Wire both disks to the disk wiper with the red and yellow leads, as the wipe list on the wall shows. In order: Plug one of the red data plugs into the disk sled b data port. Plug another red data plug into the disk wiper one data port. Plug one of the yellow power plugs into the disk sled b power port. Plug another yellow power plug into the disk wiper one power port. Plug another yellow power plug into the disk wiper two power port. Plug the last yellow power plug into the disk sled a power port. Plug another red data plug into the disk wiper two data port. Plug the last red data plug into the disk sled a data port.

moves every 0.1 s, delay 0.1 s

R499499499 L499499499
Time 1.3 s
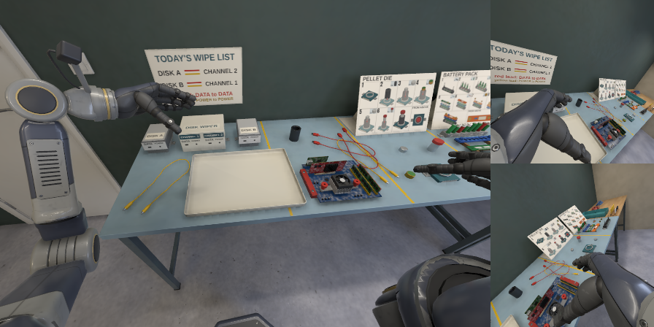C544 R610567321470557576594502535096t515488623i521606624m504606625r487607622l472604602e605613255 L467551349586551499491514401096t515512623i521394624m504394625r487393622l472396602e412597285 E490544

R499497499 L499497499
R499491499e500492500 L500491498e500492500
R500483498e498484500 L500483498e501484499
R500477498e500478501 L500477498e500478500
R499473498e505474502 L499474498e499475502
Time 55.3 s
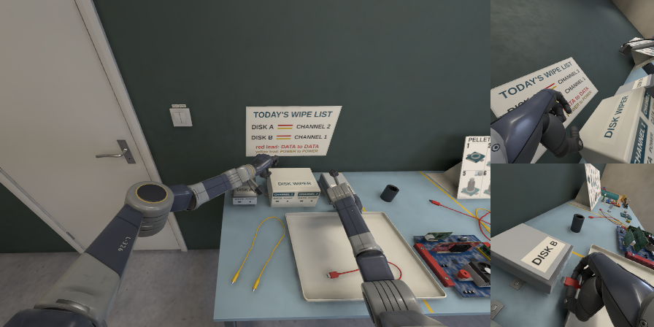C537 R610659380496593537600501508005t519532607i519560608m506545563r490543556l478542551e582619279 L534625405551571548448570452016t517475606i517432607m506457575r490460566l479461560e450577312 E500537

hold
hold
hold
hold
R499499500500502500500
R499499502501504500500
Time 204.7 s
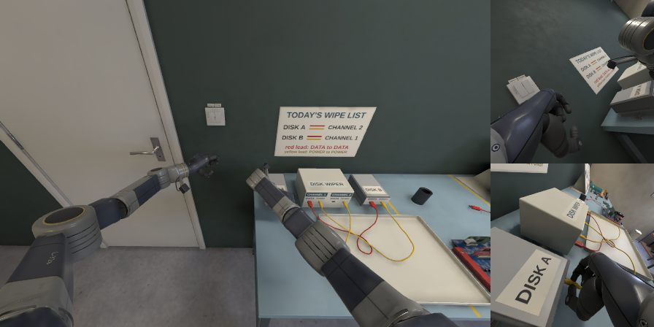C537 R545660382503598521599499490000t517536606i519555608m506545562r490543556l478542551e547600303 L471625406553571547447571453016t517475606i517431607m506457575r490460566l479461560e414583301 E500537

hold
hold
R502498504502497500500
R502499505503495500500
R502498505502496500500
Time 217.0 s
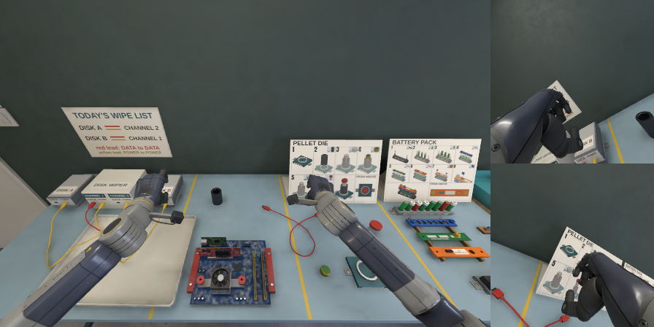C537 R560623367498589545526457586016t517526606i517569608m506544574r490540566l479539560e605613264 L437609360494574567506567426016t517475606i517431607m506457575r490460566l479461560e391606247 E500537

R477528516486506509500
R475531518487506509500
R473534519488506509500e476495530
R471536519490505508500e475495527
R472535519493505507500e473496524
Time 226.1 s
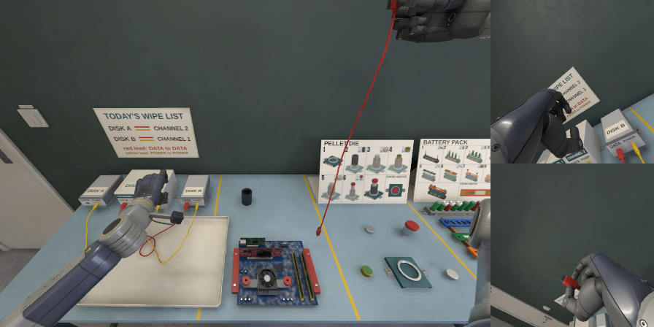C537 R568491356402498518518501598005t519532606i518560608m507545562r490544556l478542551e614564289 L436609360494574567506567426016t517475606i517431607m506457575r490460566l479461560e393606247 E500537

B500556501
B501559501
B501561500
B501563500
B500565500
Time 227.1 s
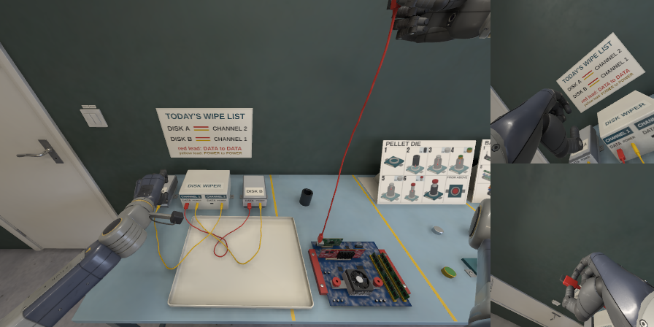C537 R568491356402498518518501598005t519532606i518560608m507545562r490544556l478542551e616564289 L437609360494574567506567426016t517475606i517431607m506457575r490460566l479461560e395606247 E500537

B501571500
Rt498504497 B500571500
B500571500
B501570500
B501569500
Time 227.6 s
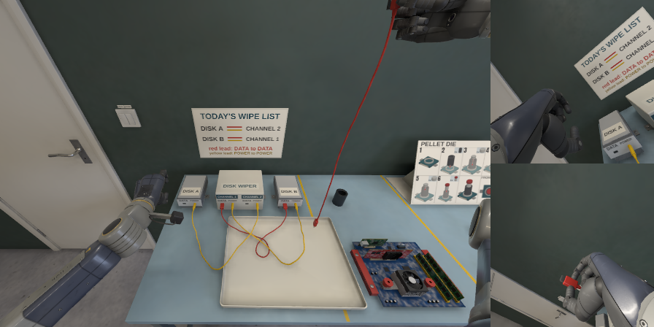C537 R568491356402498518518501598005t518532606i518560608m507545562r490544556l478542551e616564289 L437609360494574567506567426016t517475606i517431607m506457575r490460566l479461560e395606247 E500537

B501568501
B500567501
B500565500
B501563500
B501561500
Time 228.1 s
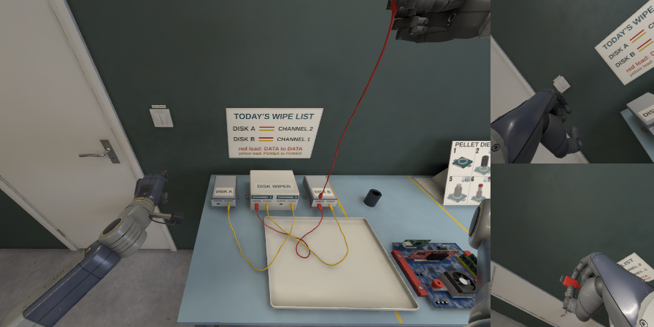C537 R568491356402498518518500598005t518533606i518560608m507545562r490544556l478542551e612564289 L437609360494574567506567426016t517475606i517431607m506457575r490460566l479461560e391606247 E500537

B501558500
B501555500
B501552500
B500550500
B500546500
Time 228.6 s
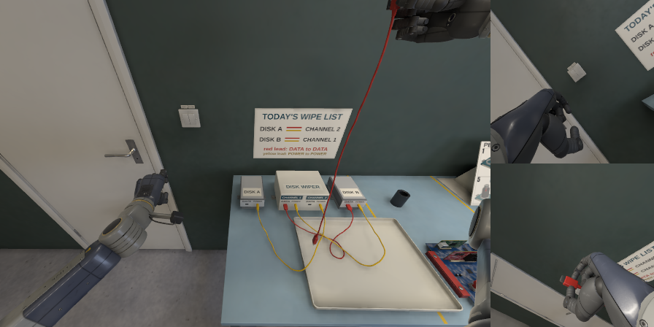C537 R568491356402498518518501598005t518533606i518560608m507545562r490544556l478542551e615564289 L437609359494574567506567426016t517475606i517431607m506457575r490460566l479461560e394606247 E500537

B500543500
B500539500
B501535500
B501531500
B500527500
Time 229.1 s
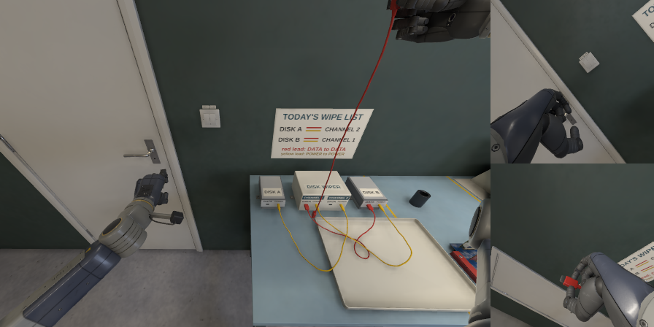C537 R568491356402499518518500598005t518533606i518560608m507545562r490544556l478542551e614564289 L437609360494574567506567426016t517475606i517431607m506457575r490460566l479461560e393606247 E500537

B500523500
B500519500
B500514500
B500509500
B500505500
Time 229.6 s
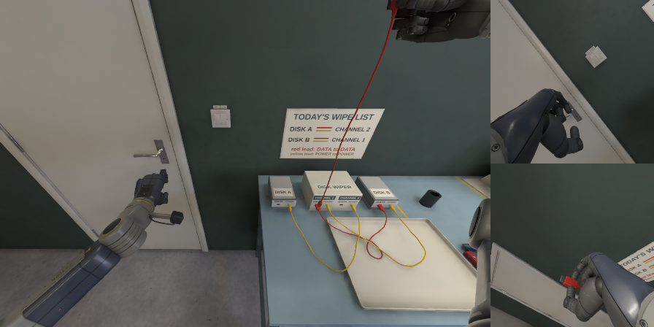C537 R568491356402499518518500598005t518533606i518560608m507545562r490544556l478542551e613564289 L437609360494574567506567426016t517475606i517431607m506457575r490460566l479461560e392606247 E500537

hold
hold
hold
hold
hold
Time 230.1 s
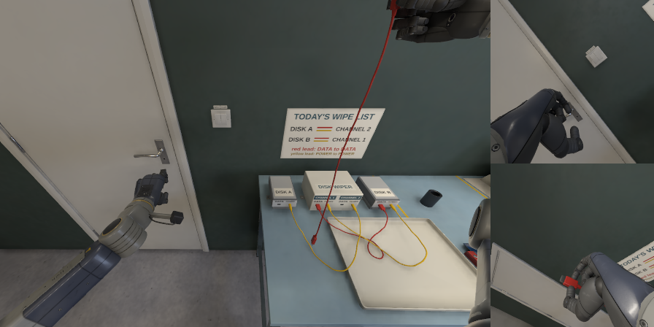C537 R568491356402498518518501598005t518533606i518560608m507545562r490544556l478542551e612564289 L436609360494574567506567426016t517475606i517431607m506457575r490460566l479461560e391606247 E500537

hold
hold
hold
hold
hold
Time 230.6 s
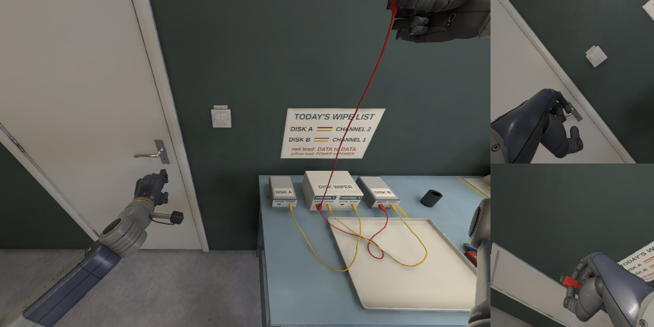C537 R568491356402498518518501598005t518533606i518560608m507545562r490544556l478542551e612564289 L437609360494574567506567426016t517475606i517431607m506457575r490460566l479461560e391606247 E500537

Rt500503498i502492495
hold
hold
hold
hold
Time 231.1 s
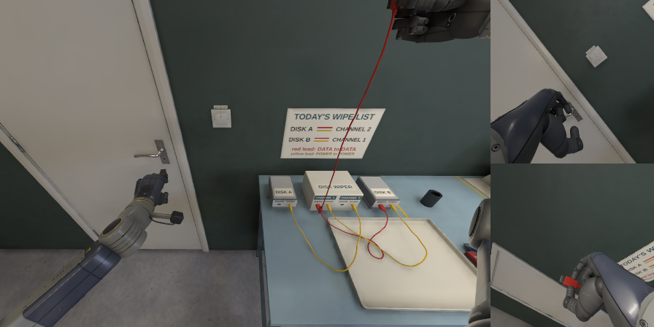C537 R568491356402498518518501598005t518532606i519560608m507545562r490544556l478542551e612564289 L437609360494574567506567426016t517475606i517431607m506457575r490460566l479461560e391606247 E500537

hold
hold
hold
hold
hold
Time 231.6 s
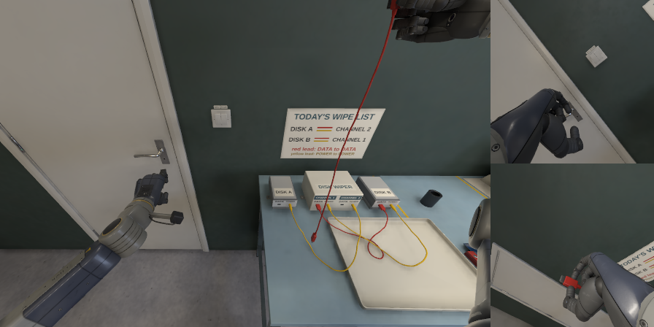C537 R568491356402498518518501598005t518532606i519560608m507545562r490544556l478542551e612564289 L437609360494574567506567426016t517475606i517431607m506457575r490460566l479461560e391606247 E500537

hold
hold
hold
hold
hold
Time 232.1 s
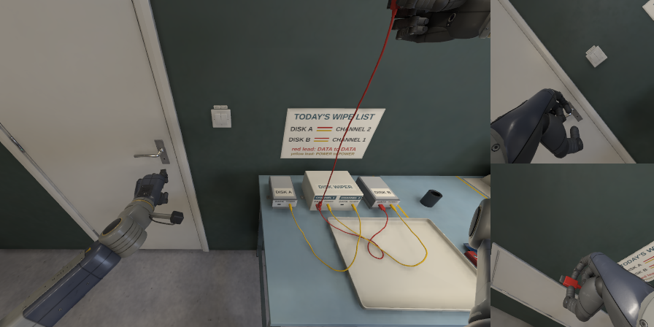C537 R568491356402498518518501598005t518532606i519560608m507545562r490544556l478542551e612564289 L437609360494574567506567426016t517475606i517431607m506457575r490460566l479461560e391606247 E500537

hold
hold
hold
hold
hold
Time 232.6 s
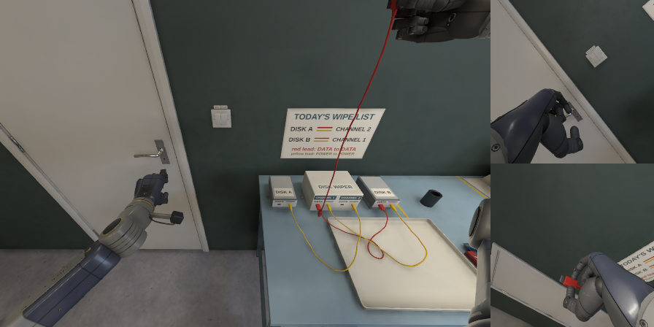C537 R568491356402498518518501598005t518532606i519560608m507545562r490544556l478542551e612564289 L437609360494574567506567426016t517475606i517431607m506457575r490460566l479461560e391606247 E500537

hold
hold
hold
hold
R487501482
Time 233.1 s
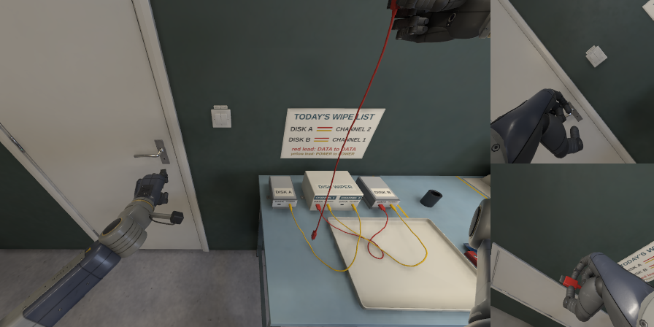C537 R568491356402498518518501598005t518532606i519560608m507545562r490544556l478542551e612564289 L437609360494574567506567426016t517475606i517431607m506457575r490460566l479461560e391606247 E500537

R476502469
R481502480
R491503498
R494504507
R494503507
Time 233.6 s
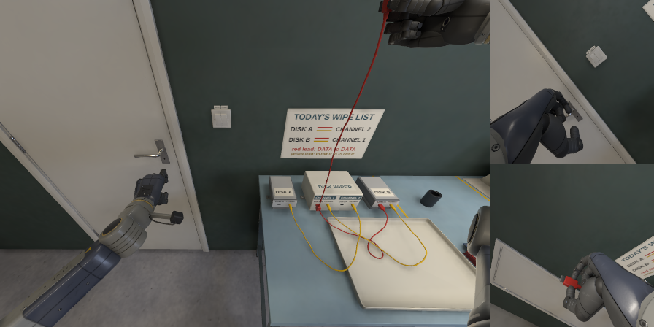C537 R560493351402498518518501598005t518532606i519560608m507545562r490544556l478542551e612568288 L437609360494574567506567426016t517475606i517431607m506457575r490460566l479461560e391606247 E500537

R491503497
R485502484
R479502472
R475503463e507504491
R472503458e508501490
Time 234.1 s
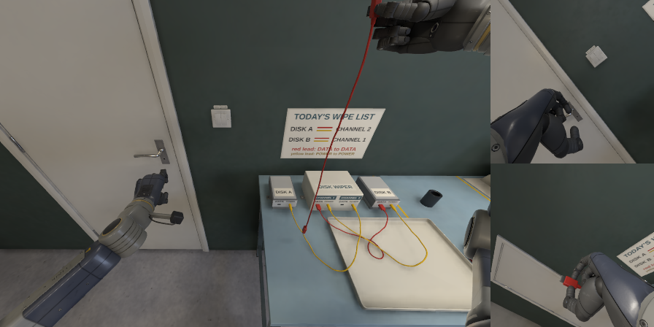C537 R552494343402498518518500598005t518532606i519560608m507545562r490544556l478542551e612570287 L437609359494574567506567426016t517475606i517431607m506457575r490460566l479461560e391606247 E500537

R471503458t499504498i501491495e506500493
R478503474e502500498
R487506492i501492496e500504500
R494524500500499498500e499520497
R501543500500500497500e499538490
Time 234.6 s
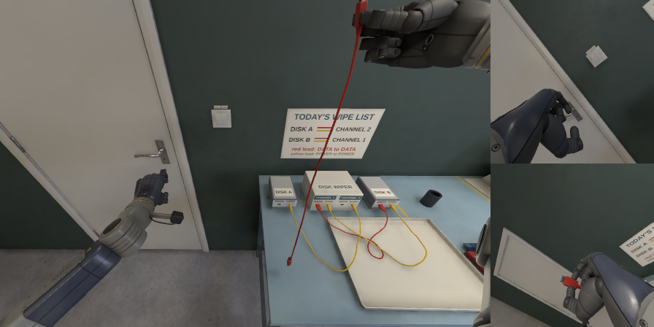C537 R541498330402499518518500598005t518532606i518560608m507545562r490544556l478542551e615570284 L437609360494574567506567426016t517475606i517431607m506457575r490460566l479461560e391606247 E500537

R511549497500500495500t500503498e499544484
R520547494499499493500t500504498i502491495e500541478
R526544493498499492500t500506497i502490494
R530542493498500491500t500507497i502489494
R533540493498501490500t500508496i502488493
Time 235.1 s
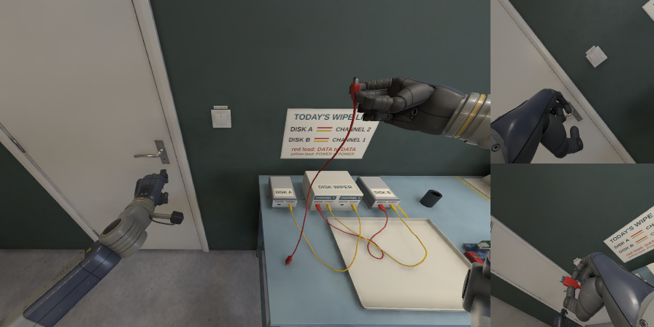C537 R550525329402510518518500598005t518532606i518560608m507545562r490544556l478542551e615592274 L437609360494574567506567426016t517475606i517431607m506457575r490460566l479461560e391607247 E500537

R533539494498502490500t500510495i503487492
R533539495497504490500t500511494i503486491
R532540496496506490500e500516474
R531540498495509489500
R531540499494511488500t501509496i500488493
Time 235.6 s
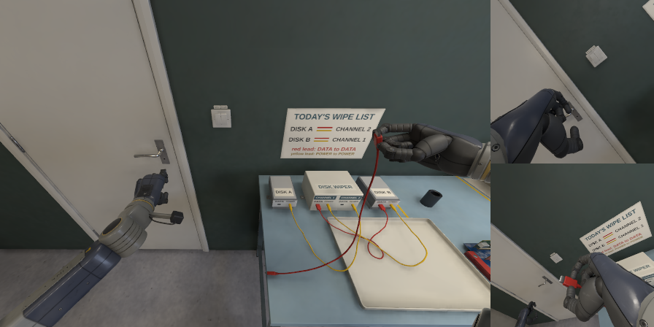C537 R568548327407529524526502597005t517533606i521560608m507545562r490544556l478542551e614605260 L436609360494574567506567426016t517475606i517431607m506457575r490460566l479461560e391606247 E500537

R531540500494512488500t501510495i500487492
R530540501494512488500t501511494i499486491
R530540501494512488500
R530541500494513489500t502512494 L503500500500501500500
R530541500494513489500e488514481 L519500507500505500500
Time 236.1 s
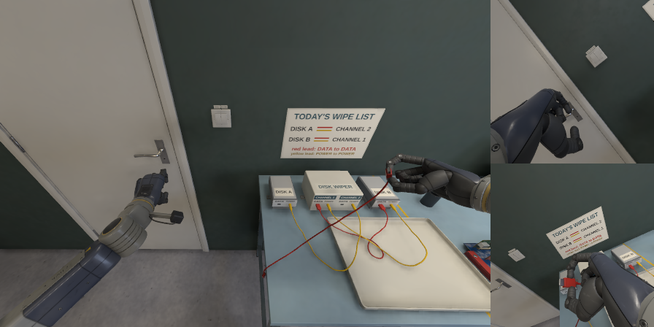C537 R586571328423551539548505588004t515533607i528557608m507545562r490544556l478542551e610613249 L437608360494574567506567426016t517475606i517431607m506457575r490460566l479461560e391606247 E500537

R529540501494513488500t505512493i493488492e488512483 L536500514501510500500
R529541503493513488500e486513487 L543500517501512500500
R526541504493513489500e484514491 L544500518501512500500
R521540506492514490500e484513494 L544501518501512499500
R516539508492514491500i503487492e485511498 L543500517501513499500
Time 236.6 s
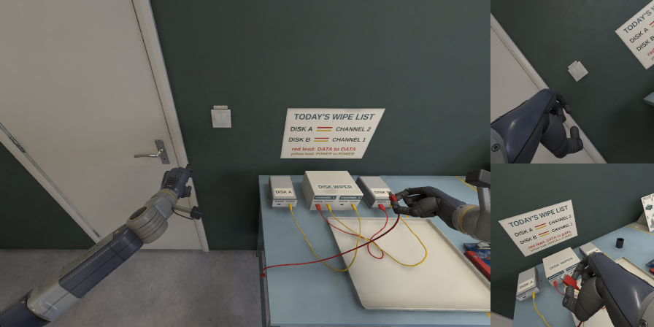C537 R604598331450572548571503571005t520532607i518560608m507545562r490544556l478542551e600622240 L460609370509573567490568427016t517475606i517431607m506457575r490460566l479461560e394605264 E500537

R510538510491515492500e486509502 L543501517501513500500
R506537513490515494500e489507506 L543502517501512500500
R503535515490515494500e492504509 L543504518501512499500
R502535516490516494500t501510495e494503512 L543505518501512499500
R502535516490516495500t501511494i499486491e496502515 L543507517501512499500
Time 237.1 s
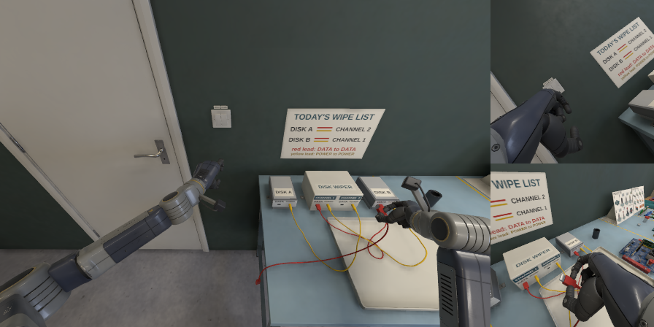C537 R608617338470584545586504550005t519533606i522559608m507545562r490544556l478542551e595626242 L483611379523573565475569432016t517475606i517431607m506457575r490460566l479461560e401602279 E500537

R502535515490515495500t501510495i499487492e499500517 L543508517501512499500
R501535515490515495500t501509496i497488493e501497519 L542510517501512499500
R501535517490516495500t502508496i496489493e502495523 L542511517501512500500
R502537520491516495500t502507496i501492495e501493528 L542512517501512500500
R501540523491515495500t500505497i501494497e500491531 L541513517501512499500
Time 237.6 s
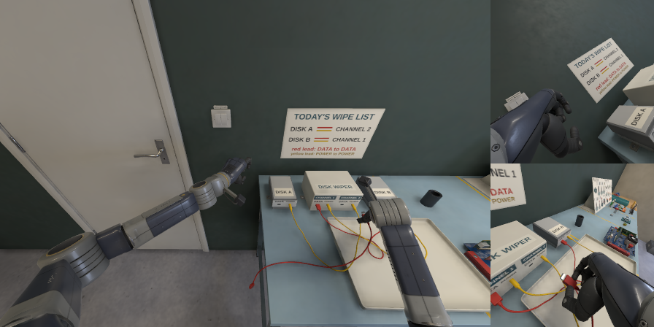C537 R610640348491594532598503519005t520532607i518559608m507545562r490544556l478542551e594624255 L510617390539572557459569441016t517475606i517431607m506457575r490460566l479461560e417597296 E500537

R501540527493513497500e499489534 L541514518501512499500
R500537530496511498500t500507496i502492496e497488535 L541513518501512499500
R500530527499508499500t500508495i502491495 L540513517501511499500
R500522522500505500500t500510494i502489494 L537512516501510499500
R500512512500503500500t500512494i502488493 L523507509500507500500
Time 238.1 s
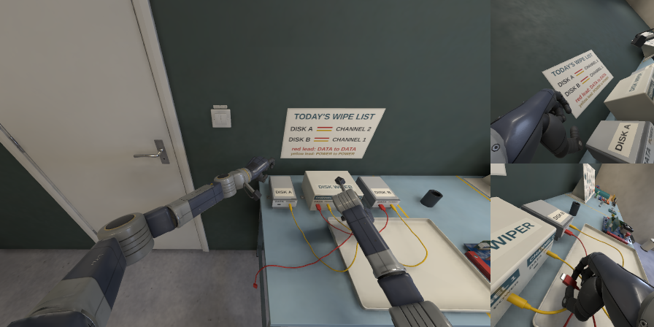C537 R611658362500597525600500501005t520532607i519559608m507545562r490544556l478542551e593620268 L531624398551571549449571451016t517475606i517431607m506457575r490460566l479461560e436595304 E500537

Ri502487493 L507502501500502500500
Rt500511494i502488493
Rt500507496i502492496
Rt499505497i501494497
hold
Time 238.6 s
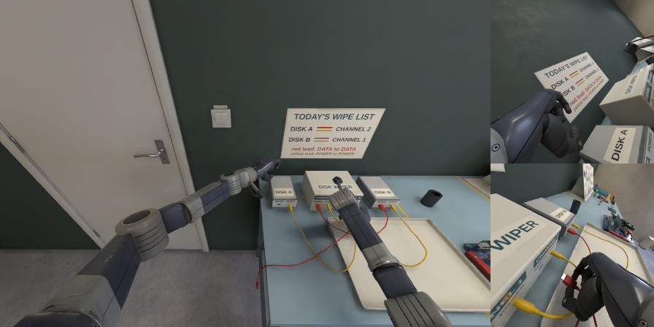C537 R611660364500597526600500499005t520532607i518559608m507545562r490544556l478542551e592618272 L535626400553571547447571453016t517475606i517431607m506457575r490460566l479461560e445593307 E500537

R499500500
R498500500 L498499499
hold
hold
hold
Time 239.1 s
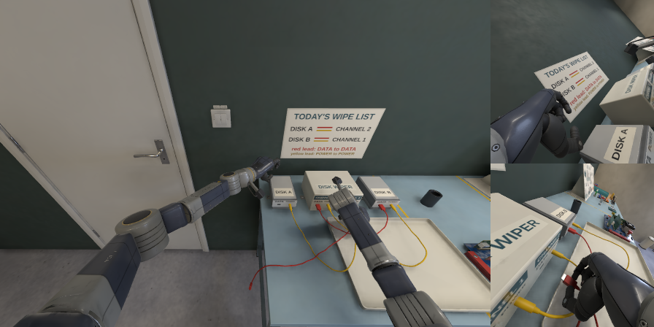C537 R610660364500597525600500499005t519532607i518560608m507545562r490544556l478542551e591618272 L535626400553571547447571453016t517475606i517431607m506457575r490460566l479461560e445593307 E500537

hold
hold
hold
hold
hold
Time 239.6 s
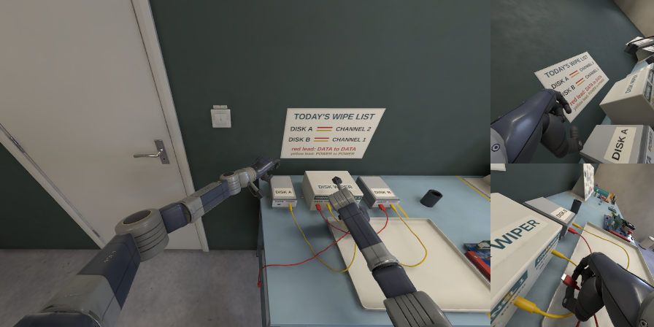C537 R610661364500597525600500499005t519532607i518560608m507545562r490544556l478542551e591618272 L535626400553571547447571453016t517475606i517431607m506457575r490460566l479461560e445593307 E500537

hold
hold
hold
hold
hold
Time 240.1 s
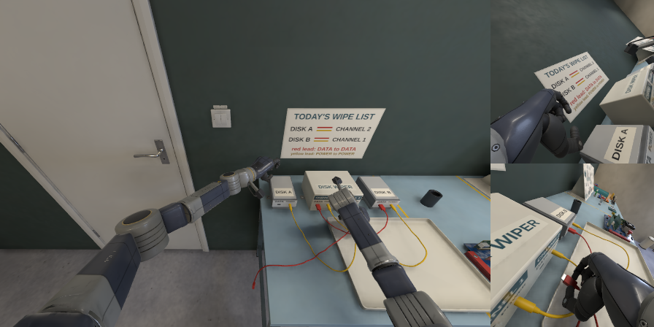C537 R610661364500597525600500499005t519532607i518560608m507545562r490544556l478542551e591618272 L535626400553571547447571453016t517475606i517431607m506457575r490460566l479461560e445593307 E500537

hold
hold
hold
hold
hold
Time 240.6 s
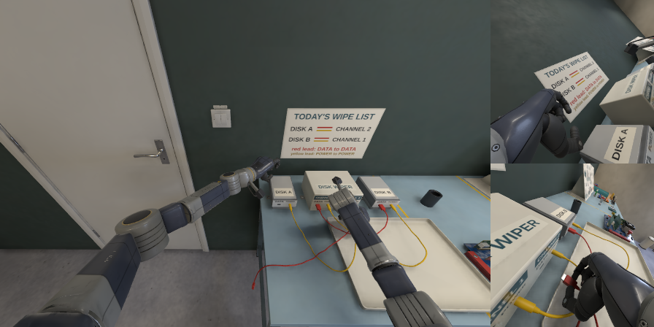C537 R610660364500597525600500499005t519532607i518560608m507545562r490544556l478542551e591618272 L535626400553571547447571453016t517475606i517431607m506457575r490460566l479461560e445593307 E500537

Rt498505497
hold
hold
hold
hold
